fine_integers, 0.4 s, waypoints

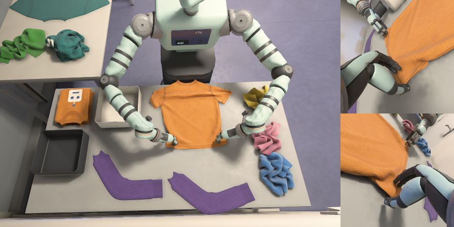R 581 -130 784, 0 0 -100, 17 99 0, 38, tips 13 14 105, 18 64 105, 3 65 106. L 574 152 785, 0 0 -100, -17 98 0, 37, tips 12 -14 105, 18 -64 105, 3 -64 105. Base. Camera 897 -98 1797, -42 -2 -91, 3 100 -3
58068,-12966,78431,2707,31293,-24,3779,1301,1410,10476,1796,6444,10542,323,6454,10560,57377,15239,78523,-2751,31281,-66,3722,1250,-1439,10452,1779,-6394,10547,341,-6447,10523,0,0,0

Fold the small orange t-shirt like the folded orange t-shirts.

58083,-12947,77189,2720,31285,-20,3764,1289,1378,10475,1799,6426,10540,321,6444,10562,57393,15305,77164,-2760,31262,-53,3683,1265,-1404,10452,1779,-6333,10545,336,-6490,10527,13,1,0
